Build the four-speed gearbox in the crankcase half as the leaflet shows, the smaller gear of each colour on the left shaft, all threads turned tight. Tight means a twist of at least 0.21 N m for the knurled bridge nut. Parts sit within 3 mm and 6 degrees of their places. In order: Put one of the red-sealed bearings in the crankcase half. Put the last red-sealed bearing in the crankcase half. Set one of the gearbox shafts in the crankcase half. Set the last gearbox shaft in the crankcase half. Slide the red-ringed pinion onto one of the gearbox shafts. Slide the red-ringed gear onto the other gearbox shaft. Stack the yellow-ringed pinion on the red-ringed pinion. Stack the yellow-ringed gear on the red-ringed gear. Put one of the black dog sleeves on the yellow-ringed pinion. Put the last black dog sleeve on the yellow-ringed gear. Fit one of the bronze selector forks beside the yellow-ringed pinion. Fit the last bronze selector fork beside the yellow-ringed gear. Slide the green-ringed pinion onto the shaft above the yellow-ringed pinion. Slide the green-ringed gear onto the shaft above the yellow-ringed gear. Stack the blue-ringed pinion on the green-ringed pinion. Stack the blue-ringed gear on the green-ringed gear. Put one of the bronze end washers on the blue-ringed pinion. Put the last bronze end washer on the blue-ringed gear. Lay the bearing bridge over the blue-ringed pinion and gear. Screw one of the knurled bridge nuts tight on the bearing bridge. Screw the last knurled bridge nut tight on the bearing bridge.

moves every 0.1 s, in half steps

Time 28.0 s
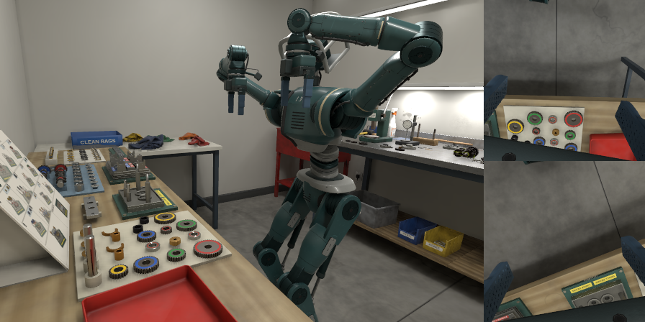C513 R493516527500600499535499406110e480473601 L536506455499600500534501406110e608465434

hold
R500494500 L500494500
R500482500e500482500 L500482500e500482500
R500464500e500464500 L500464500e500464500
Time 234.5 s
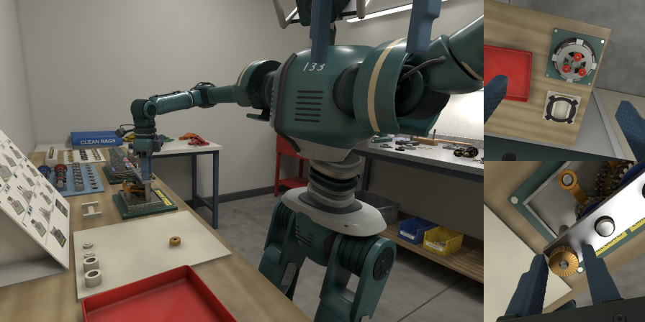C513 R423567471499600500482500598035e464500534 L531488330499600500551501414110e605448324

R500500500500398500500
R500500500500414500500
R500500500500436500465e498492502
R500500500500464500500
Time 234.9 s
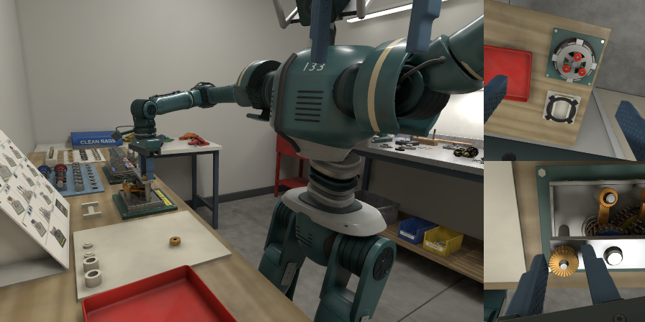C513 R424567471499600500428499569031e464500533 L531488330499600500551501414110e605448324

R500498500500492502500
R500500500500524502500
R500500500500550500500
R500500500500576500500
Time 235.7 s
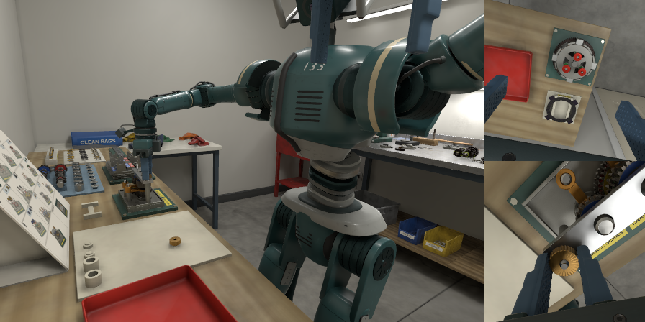C513 R424567471499600500504500600027e464500533 L531488330499600500551501414110e605448324

R500500500500606500500
R500500500500608500500
R500500500500608500500
R500500500500606500500
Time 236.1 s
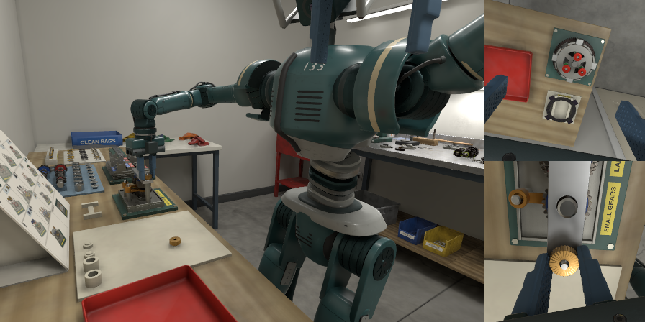C513 R424567471499600500574500568027e464500533 L531488330499600500551501414110e605448324

R500500502500606500500
R500500502500606500500
R500500502500606500500
R500500500500606502500
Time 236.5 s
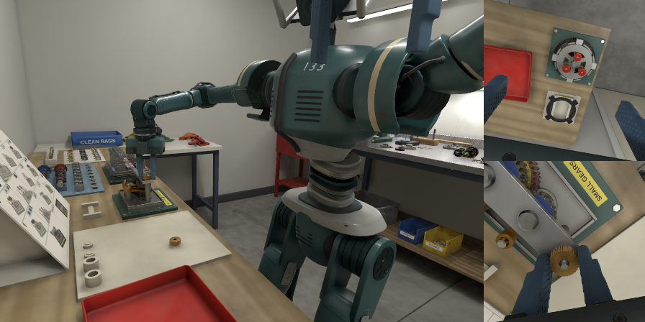C513 R424567471499600500600501497027e464500533 L531488330499600500551501414110e605448324

R500500500500608502500
R500500500500606500500
R500500502500606500500
R500500502500606500500e498492502
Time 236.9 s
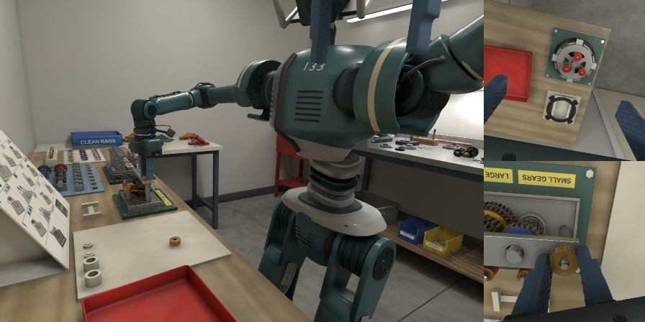C513 R423567471499600500569501427027e464501534 L531488330499600500551501414110e605448324

R500500502500608500500
R500500500500608500500
R500500500500606500500
R500500500500606500500
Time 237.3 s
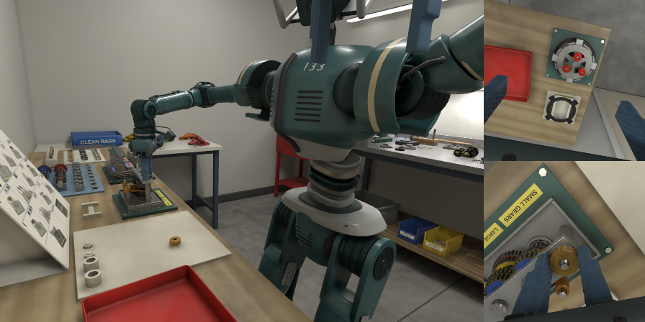C513 R423567471499600500497500400027e464500533 L531488330499600500551501414110e605448324

R500500500500604500500
R500500500500600500500
R500500500500590500500
R500500500500576500500
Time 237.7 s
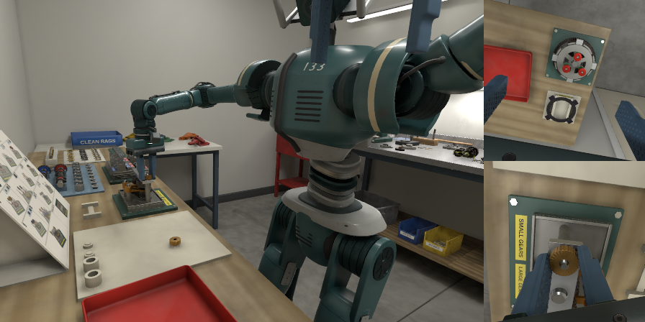C513 R423567471499600500433500426027e464500533 L531488330499600500551501414110e605448324

R500500500500562500500
R500500500500548500500
R500500500500534500500
R500500500500520500500
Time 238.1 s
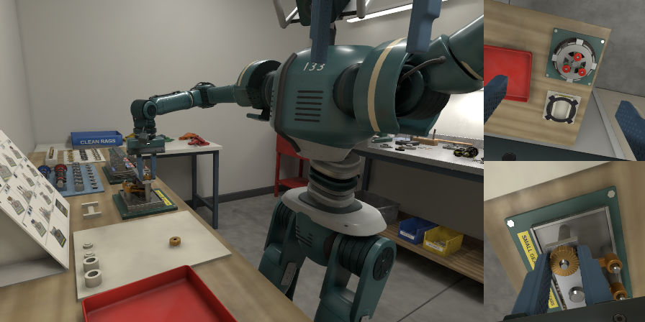C513 R423567471499600500411500454027e464500533 L531488330499600500551501414110e605448324

hold
hold
R500500500500500502510
R500500500500500502507
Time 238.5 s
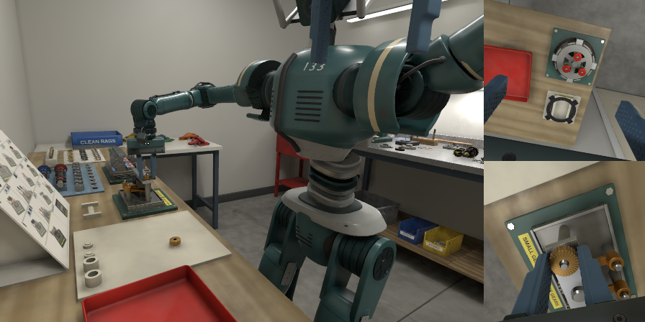C513 R423567471499600500410499457031e464500534 L531488330499600500551501414110e605448324

hold
hold
hold
hold
R500488500500500500505
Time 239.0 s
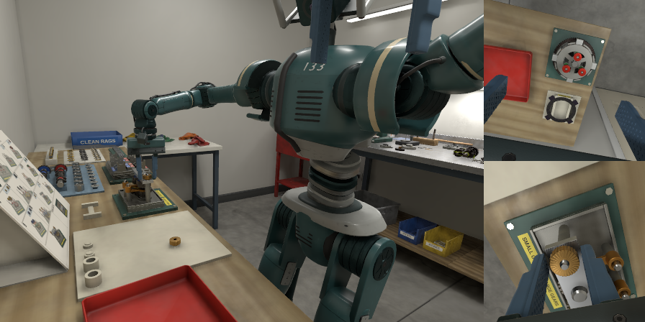C513 R424567471499600500410499457035e464500534 L531488330499600500551501414110e605448324

R500474498
R506462492500492500500
R514460482500484498500
R524472462500476500500
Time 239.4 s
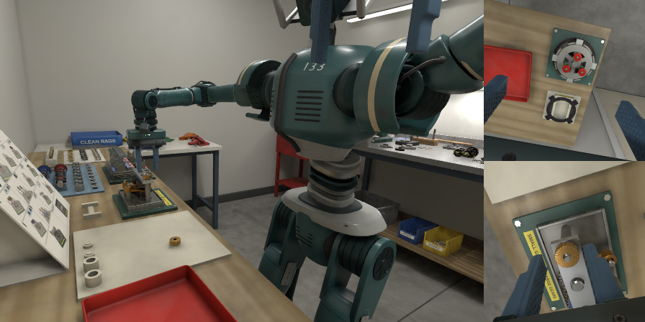C513 R425559468499600500413499450039e464500533 L531488330499600500551501414110e605448324

R536490444500470500500
R541508436500466500500e470514470
R541518434500466500500e466516462
R539524436500464500500
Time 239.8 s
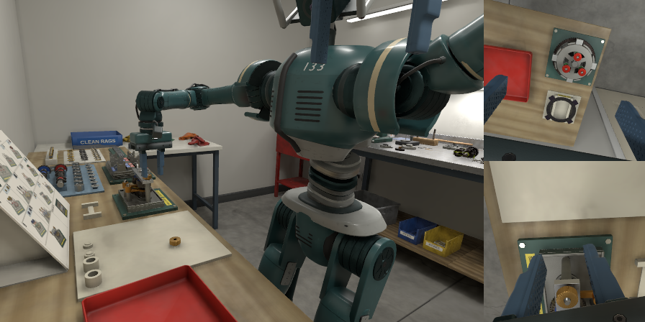C513 R434561454499600500428499431039e458503527 L531488330499600500551501414110e605448324

R539528440500464498500
R538530442500464498500
R536530442500464500500
R536530442500464500500
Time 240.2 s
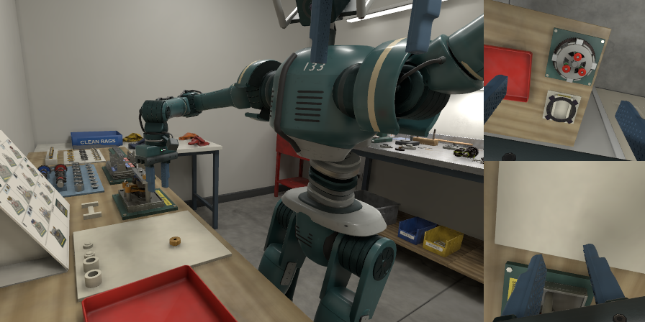C513 R442567441499600500449499414039e451509517 L531488330499600500551501414110e605448324

R536530444500464500500
R536532444500464500500
R538534444500464500500
R537536440498464500500e481526438
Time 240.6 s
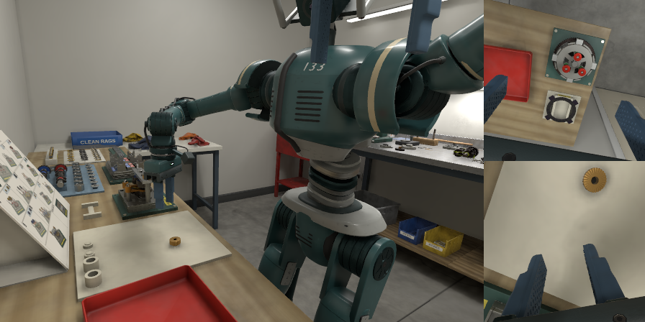C513 R450574429499600500474500403039e446515505 L531488330499600500551501414110e605448324

R537538440498464500500e485528436
R537538440500466500500e487528434
R538538444500468500500e491528434
R528528456500478500500
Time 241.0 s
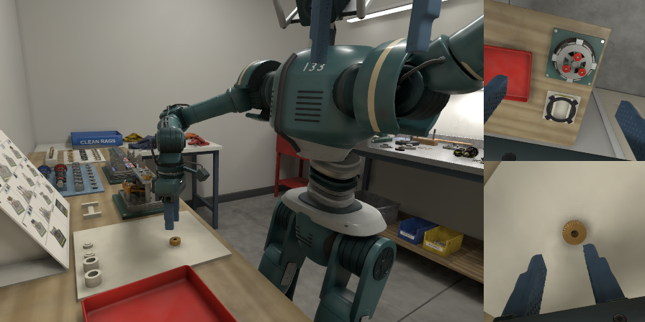C513 R458583416499600500498500400039e443521491 L531488330499600500551501414110e605448324

R518518472500486500500
R508508488
R502502496
hold
hold
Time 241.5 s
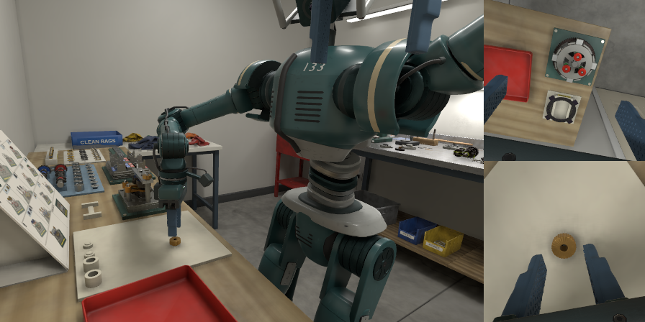C513 R459584413499600500502500400039e443523487 L531488330499600500551501414110e605448324

R500506500498496500500
R500512500498490500500
R500518500500480500500
R500522500500476500500
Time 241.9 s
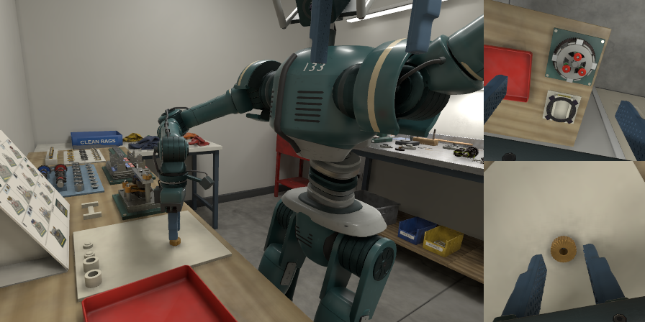C513 R459587413499600499512499401039e443524487 L531488330499600500551501414110e605448324

R500526500500482500500
R500528500
R500522500
R500514500500500500461
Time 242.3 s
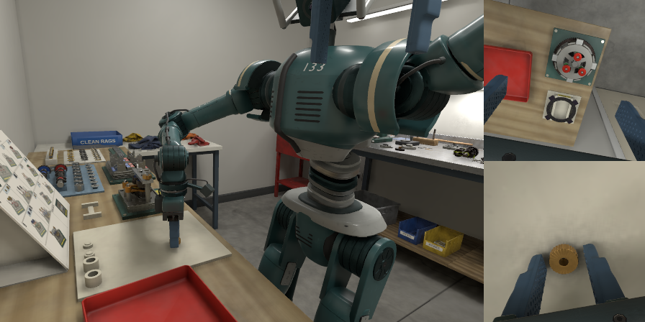C513 R459592414499600499518499402039e444526487 L531488330499600500551501414110e605448324

R500506500
R500502500500502500500
hold
hold
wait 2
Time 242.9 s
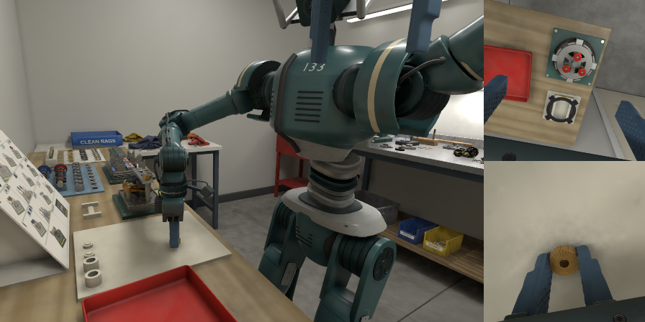C513 R459593413499600499517499401027e444526487 L531488330499600500551501414110e605448324

R500488502500498500500
R498472504500494500500
R490448516500488500500
R480430532500480500500
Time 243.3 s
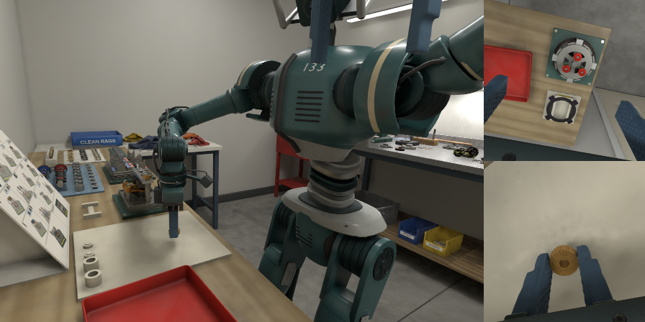C513 R458585416499600499523499403027e443523489 L531488330499600500551501414110e605448324

R468428552502476500500e494444556
R459434566502472500500
R453444574500470498500
R451454580500470498500
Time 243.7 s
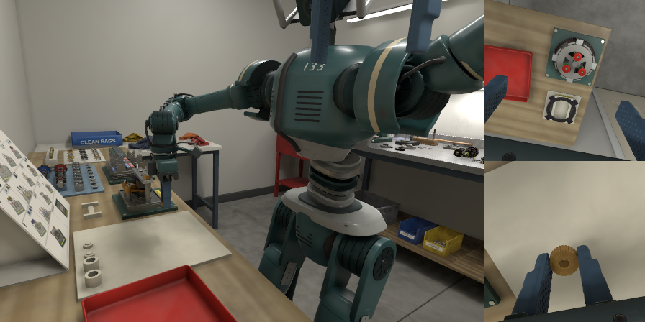C513 R449571430500600499543499410027e444512504 L531488330499600500551501414110e605448324

R449460584502468500500
R447466584502466500500
R447470584500466500500
R445472586500466500500
